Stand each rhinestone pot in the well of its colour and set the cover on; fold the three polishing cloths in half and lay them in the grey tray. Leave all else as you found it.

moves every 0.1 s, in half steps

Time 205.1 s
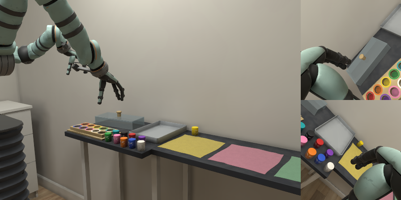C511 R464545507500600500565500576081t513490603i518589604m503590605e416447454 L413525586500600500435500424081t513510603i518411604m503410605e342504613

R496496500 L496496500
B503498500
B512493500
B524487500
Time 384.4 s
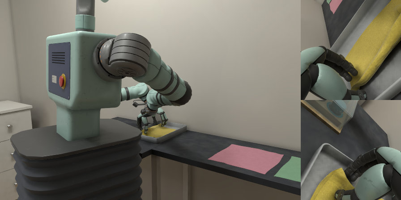C511 R491600585500600500440500580026t513520604i518559606m503559605e527539500 L512600615509599510416502555026t513480604i518441606m503441605e423557597

L499504497
hold
hold
Rt500502500i500495500m500497500 Lt500498500i500503500m500502500
Rt500505500i500493500m500495500 Lt500496500i500506500m500505500
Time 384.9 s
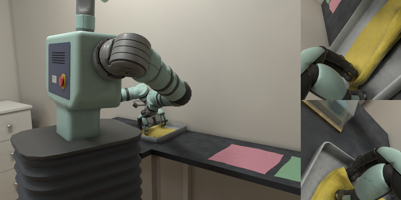C511 R491601585500600500440500580023t513521604i518556606m503557605e527539500 L512601615509599510416502555024t513479604i518443606m503442605e423557597

Ri500493499m500495500 Lt500496500
Rt500504500i500493499m500495500 Lt500496500i500506500m500505500
Rt500504500i500494500m500495500 Lt500496500i500506500m500505500
Rt500504500m500495500 Li500506500m500505500
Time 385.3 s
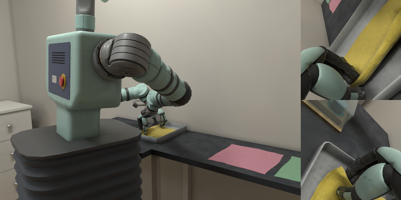C511 R491601585500600500440500580011t513526604i518548606m503551605e527539500 L512601615509599510416502555013t513474604i518450606m503449605e423557597

Rt500504500i500495500m500495500 Lt500496500i500506499m500505500
Rt500504500i500494500m500495500 Lt500496500i500507500m500505500
Rt500504500i500494499m500495500 Lt500496500i500506500m500505500
Rt500504500i500494499m500494500 Lt500496500i500506499m500505500
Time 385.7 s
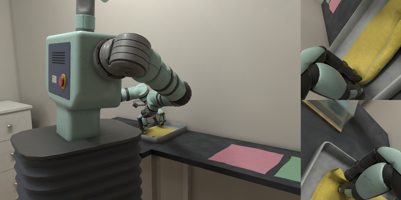C511 R491601585500600500440500580001t513530605i518542605m503545606e527539500 L512601615509599510416502555002t513470604i518457606m503455605e423557597

Rt500505500i499495499m500494500 Lt500496500i500506498m500505500
Rt500505500m500494500 Lt500496500m500505500
Rt500507500 Lt500495500m500505500
Rt500507498i499496498m500497498 Lt500493500
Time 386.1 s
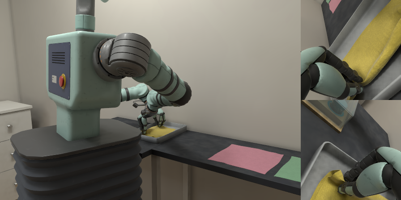C511 R491601585500600500440500580000t512530606i518541605m503541607e527539500 L512601615509599510416502555000t512469605i519459605m503459606e423557597

Rt501513495i499492496m501495497 Lt500494499i499501499m500502499
Rt502519493i499488495m501493496 Lt501491497i498505498m501504498
Rt502520493 Lt502485495i498509497m501507497
Lt502482493i498512495m501508496
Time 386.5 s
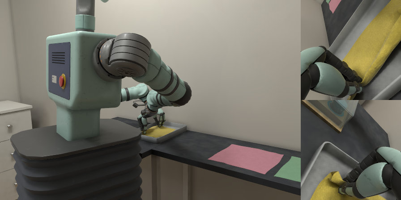C511 R491601585500600500440500580000t511530606i515540604m504539605e527539500 L512601615509599510416502555000t512468605i518459605m504460606e423557597

hold
hold
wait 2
R500492496 L502492497
R502486492500498500500 L506486494
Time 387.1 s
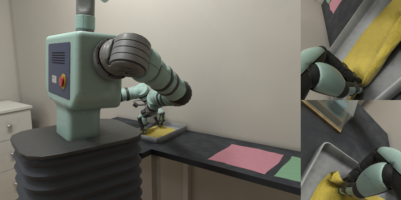C511 R491600585500600500440500580000t511530606i515539604m504539605e527539500 L512600615509599510416502555000t511469605i517460605m504460606e423557597

R504480489500496500500 L507478492
R505476487500496500500 L508474491
R506468485500496500500 L510470487
R509464484500494500500 L514464485
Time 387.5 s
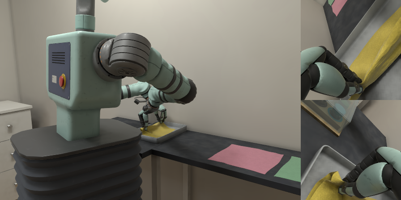C511 R493594583501600500437500578000t511530606i515539604m504539605e531537498 L514594613509599511416502555000t511469605i517460605m504460606e424556598

R510462483499494502500e523478493 L516458484e515494502
R512460479499494502500 L516458484e517492503
R513458478500492500500 L519460483
R512458479500492500500 L519460483
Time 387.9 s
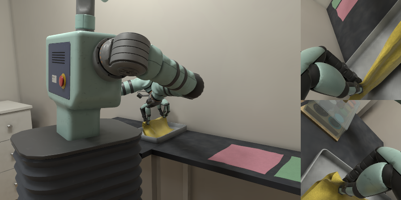C511 R495586579500600500433500574000t511530606i515539604m504539605e537532496 L518586610509599511416502555000t511469606i517460605m504460606e427554599

R512460479499494502500 L519460483501498498500
R515462479499494502500 L520462482
R516462477500492500500 L520462482
R515464479500492500500 L522462483
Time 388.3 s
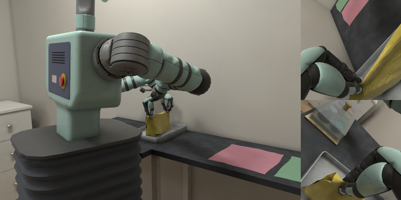C511 R499578575500600500429500570000t511530606i515539604m504539605e542528493 L523578606509599511416502554000t511469606i517460605m504460606e431551601

R511468481 L519466483
R510472483500496500500 L518470485
R509476484500496500500 L514474488
R505480487499496502500 L511478490
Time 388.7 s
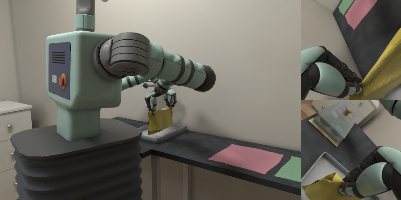C511 R502573572500600501427500568000t511530606i515539604m504539605e546525490 L526573603509599511416502554000t511469606i517460605m504460606e434548602

R503484488 L509484493
R503488490498498499500 L507488495
L504492498
hold
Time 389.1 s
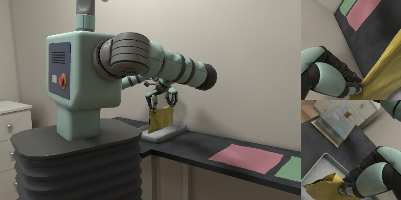C511 R503571571500600500426500567000t511530606i515539604m504539605e547524489 L528571602509599511416502554000t511469606i517460605m504460606e436547602

hold
hold
hold
hold
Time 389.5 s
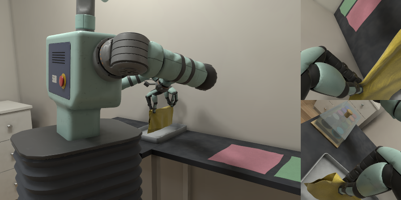C511 R503571571500600500426500567000t511530606i515539604m504539605e547524489 L527571602509599511416502554000t511469606i517460605m504460606e436547602

hold
hold
hold
hold
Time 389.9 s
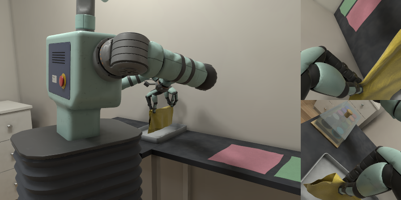C511 R503571571500600500426500567000t511530606i515539604m504539605e547524489 L528571602509599511416502554000t511469606i517460605m504460606e436547602

hold
hold
hold
hold
hold
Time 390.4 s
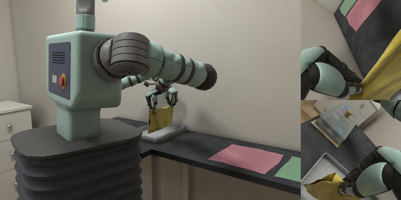C511 R503571571500600500426500567000t511530606i515539604m504539605e547524489 L528571602509599511416502554000t511469606i517460605m504460606e436547602

R501500494 L503500499
R508502491 L506500497
R514504488 L511502493
R519506488 L515504490502502501500
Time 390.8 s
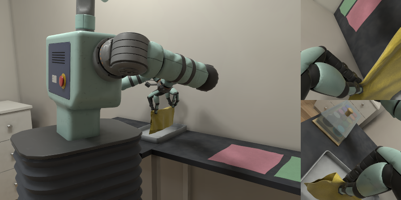C511 R505572570500600500426500567000t511530606i515539604m504539605e548524488 L529572601509599511416502554000t511469606i517460605m504460606e437547602

R524510486 L521508487
R528514484 L524514486500502500500
R520522486 L518524490
R509530493500502500500 L507530495
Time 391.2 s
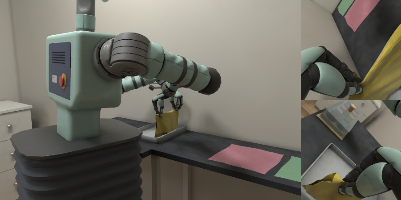C511 R510576568500600500426500567000t511530606i515539604m504539605e549527485 L534576599509599510417502555000t511469606i517460605m504460606e441548600

R497534501 L497530501
R488534505 L489530507
R481528512 L481526512
R478524515 L479524516
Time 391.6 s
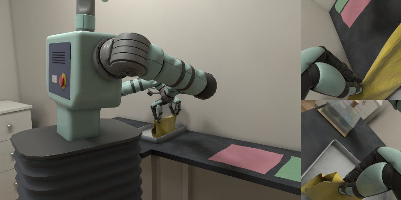C511 R508582570500600500426500567000t511530606i515539604m504539605e546531486 L532583600509599510417502555000t511469606i517460605m504460606e439551598

R476524516 L477522519
R476524516 L475520518e485512494
R476522516 L476520516
R475522515 L478522515
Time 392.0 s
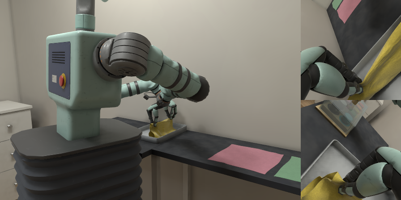C511 R503588574500600499426500567000t511530606i515539604m504539605e541534491 L526588605509599511417502555000t511469606i517460605m504460606e435554597

R475524515 L478522517
R476526516 L478522517
R478526515 L479522516
R479524513 L479524516
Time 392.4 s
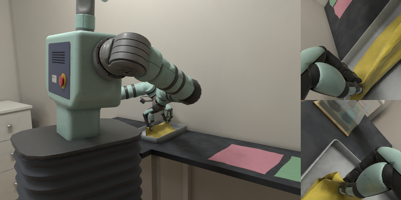C511 R498595579500600499426500567000t511530606i515539604m504539605e535537495 L521595609509599510417502555000t511469606i517460605m504460606e431556597

R480522514 L480522514
R481520512 L483518513
R481518512 L484516511
R482514510 L485512510
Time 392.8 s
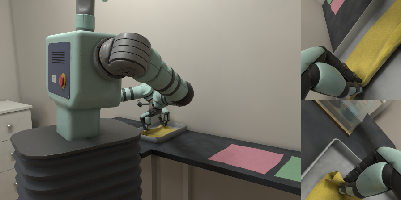C511 R494599582500600499426500567000t511530606i515539604m504539605e529539498 L517599613509599511417502555000t511469606i517460605m504460606e428557596

R484512507e482500515 L487508511
R484510507e485496514 L488508509
R487508506e486496512 L489506507
R490504506e487494511 L490502506
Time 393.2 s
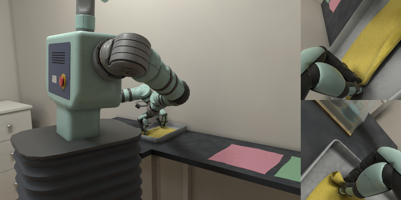C511 R492601584500600500426500567000t511530606i515539604m504539605e525539501 L515602615509599511417502555000t511469606i517460605m504460606e426557596

R494502503e489494510 L494500503
R493502500e493494508 L496500502
Re495496504 L497500501
hold
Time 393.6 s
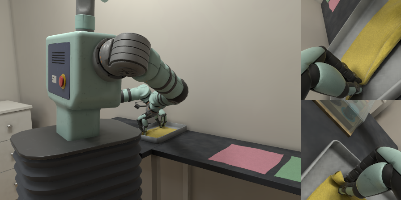C511 R491602585500600500426500567000t511530606i515539604m504539605e524537503 L514602615509599511417502555000t511469606i517460605m504461606e426557596

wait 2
R499498497t503518494i502491496m500496498 Lt503483494i500508497m500504497
R499496497t502509496i503499499m500503499e501494503 L501496498t502492497i501498500m499497499
Rt502499498i502510501m500511500e502490504 Lt501502498i501492500m499489500
R499496497t501496499i502513501m500514501 L499494497t501505499i500487501m500489500
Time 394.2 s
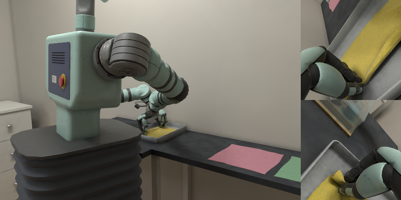C511 R491602585500600500426500567000t512531605i517542605m504543605e525536503 L514602616509599511417502555000t512469605i518458605m503457605e426557596

R499494497t501494499i501514500m500513500e501490503 Lt501507500i500488500m500489500
Rt500495500i501508500m500506500e500488504 L499494497i500491500m500494500
R500494496t500498500i500502500 Lt500502500i500497500
Rm500499500
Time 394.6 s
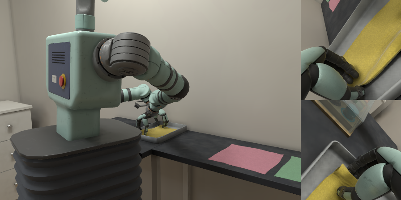C511 R491602585500600500426500568016t513525604i518554605m504554605e525534504 L514602616509599511417502555016t513475605i518446605m503446605e426557596

R499496497
hold
Lm500501500
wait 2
R497494498 L496494500
R494492503 L491492504
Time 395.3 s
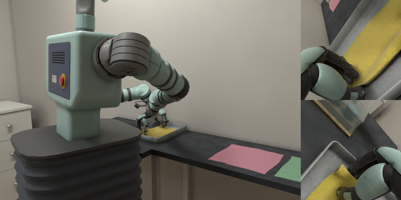C511 R490601585500600500426500567015t513525604i518553605m504553605e525534504 L514601616509599511417502555015t513475604i518447605m503447605e426557597

R490488506 L486490508
R486484508 L485488510
R487482506 L486484508
R489480503e497484510 L490480506
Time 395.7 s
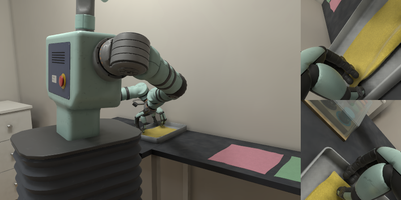C511 R488599587500600499426500568015t513525604i518553605m504552605e523533506 L511599618509599511417502555015t513475604i518447605m503447605e423556598

R491478504e498478511 L494476503
R494478503e499480509 L495474501
R496476500e502484504 L497474498
R498474496e506486501 L499472497
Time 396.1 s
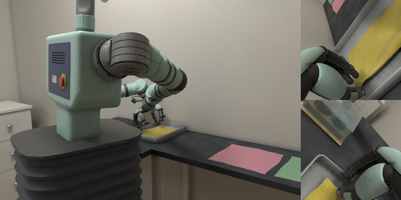C511 R486595588500600500426500567015t513525604i518553605m504553605e524528508 L510595619509599511417502555015t513475604i518447605m503447605e422554599

R501474494e510486499 L501472494
R504474493 L502474492
R504474493 L505474491
R505474491 L505474491
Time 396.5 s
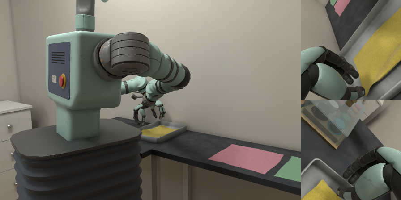C511 R487590588500600500426500567015t513525604i518553605m504553605e527524507 L510590618509599511417502555015t513475604i518447605m503447605e422552601

R505474491 L505474491
R505474491 L503476490
R504478493 L502480492
R503484495 L503484495
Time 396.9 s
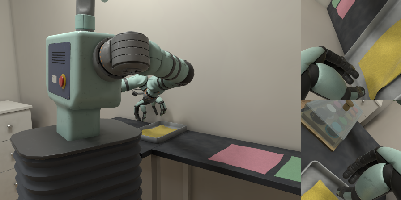C511 R488585587500600500426500568015t513525604i518553605m504553605e530521506 L511585617509599511417501555015t513475604i518447605m503447605e422551602

L502488497
hold
hold
hold
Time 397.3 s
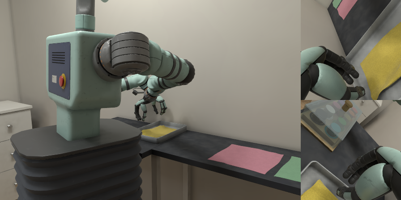C511 R489584587500600500426500568015t513525604i518553605m504553605e531521506 L512584617509599511417502555015t513475604i518447605m503447605e422550603

R505496487t500494500i500506500m500506500 L506496490t500506500i500495500m500494500
R513494478t500489500i500512500m500512500 L514494480499500502500t500511500i500489500m500488500
R522492471t500484500i500516500m500517500 L524492470t500516500i500484500m500484500
R530492464 L531492463499502502500t500513500m500487500
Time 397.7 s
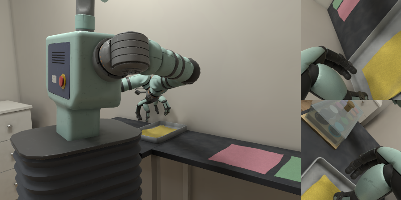C511 R491584583500600500426500568035t512516604i518564605m504564605e535520503 L515583613508599510417501555035t513484605i518437606m503437606e425550602

R536490454i500507500 L540490456499502502500
R543490446 L546488448496502502500e549504487
R550490439 L553488441496502502500
R553488434500498500500 L558488437496502502500
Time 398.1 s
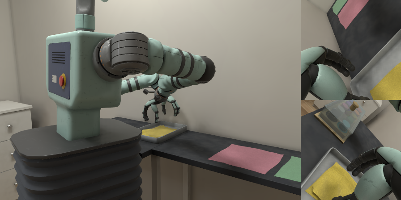C511 R503582570500600501426500568049t512509604i518570605m504571605e546518493 L527582601506600507418501557050t512492604i518430605m503429606e435551600

R553488434 L558486437496502502500
R553488434 L556486436496502502500
R553488434 L556486436496502502500
R552488435 L557486438496502502500
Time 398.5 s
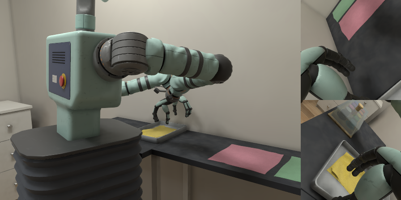C511 R515580556500600501426500567050t512508604i518570605m504571605e556516478 L540579587503600504419500558050t512492604i518430605m503429606e448549596

R554488436 L557486438496502502500
R554488436 L557488438
R550490439 L553488441499502502500
R545490443 L548486445496502502500
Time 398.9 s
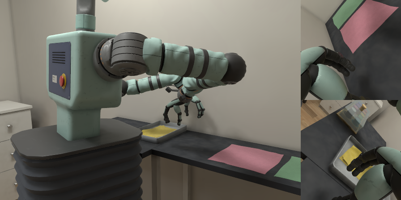C511 R526578543500600501426500567050t512508604i518570605m504571605e561515462 L553578574501600502420500559050t512492604i518430605m503429606e461546590

R538490451 L539488453497502501500
R531492463e507490460 L532490461498502499500
R522494471 L523492472
R514494480 L516494481499500502500
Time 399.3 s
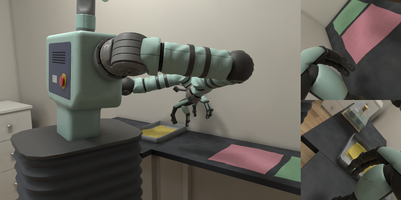C511 R533576535500600501426500567050t512508604i518570605m504571605e563513452 L560576566500600500420500560050t512492604i518430605m503429606e470543584

R506496490 L506494490
hold
hold
hold
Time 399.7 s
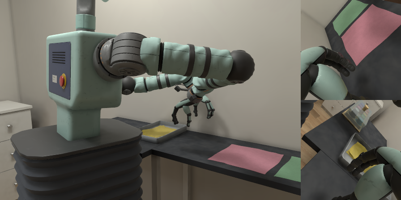C511 R533576534500600500426500567050t512508604i518570605m504571605e563513451 L560576565499600500420499560050t512492604i518430605m503429606e471542583

hold
L497498501
R496498502 L496498502
hold
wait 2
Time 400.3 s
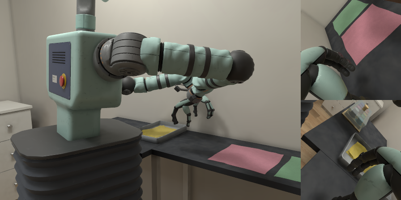C511 R533576534500600500426500567050t512508604i518570605m504571605e563513452 L560576566499600500420499560050t512492604i518430605m503429606e471542583

B501497500
B504488500
B507476500
B511464500
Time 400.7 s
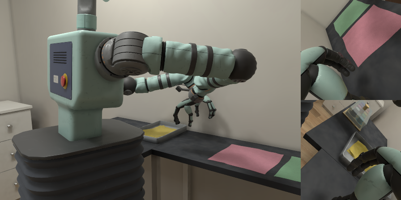C511 R536576532501600500426501567050t512508604i518570605m504571605e568513448 L563576564500600500420500560050t512492604i518430605m503429606e476542580

B514455500
B516447500
B518443500
B518442500
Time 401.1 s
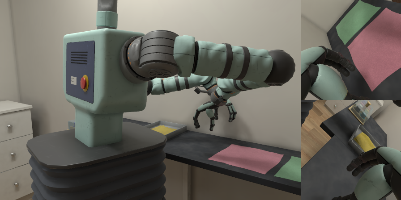C511 R557576516500600500426500567050t512508604i518570605m504571605e586513434 L583576548499600500420499560050t512492604i518430605m503429606e494542566

B517444499
B516448499
R495496501500500500500 B514455500
B511465500
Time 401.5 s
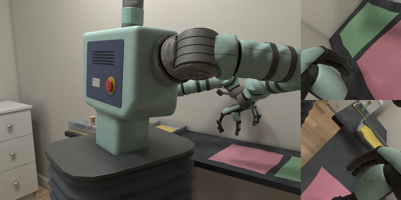C511 R574576503500600501426499567050t512508604i518570605m504571605e605513419 L601576534499600500420499560050t512492604i518430605m503429606e513542551

B508476500
B504489500
hold
hold
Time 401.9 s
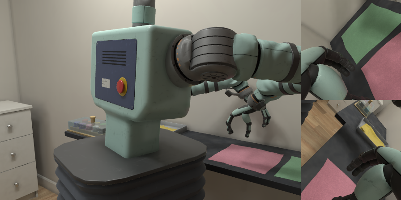C511 R581576498500600500426499567050t512508604i518570605m504571605e611513415 L608576529499600500420499560050t512492604i518430605m503429606e518542547

hold
hold
hold
hold
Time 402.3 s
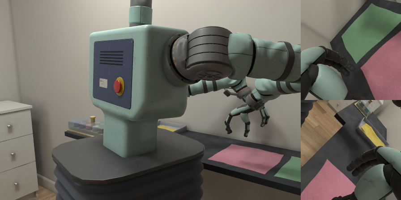C511 R581576498500600500426500567050t512508604i518570605m504571605e610513415 L607576529499600500420499560050t512492604i518430605m503429606e518542547

hold
hold
hold
R498504499 L498504499
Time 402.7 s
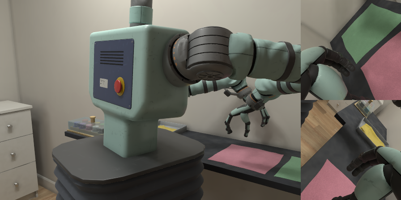C511 R580576498500600500426500567050t512508604i518570605m504571605e610513415 L607576529499600500420499560050t512492604i518430605m503429606e518542547

R498512499 L498512499
R498518499 L498518499
R499526497 L498524499
R498534496 L498534499
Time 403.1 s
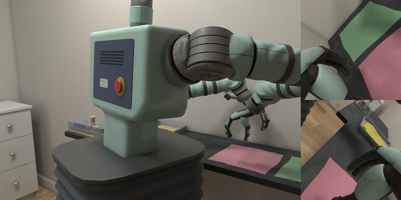C511 R581581498499600500426499567050t512508604i518570605m504571605e610516415 L608581529499600500420499560050t512492604i518430605m503429606e518543546

R498540499 L498540499
R498548499 L500548500499500497500
R499552497 L500554500
R498550496 L498550499
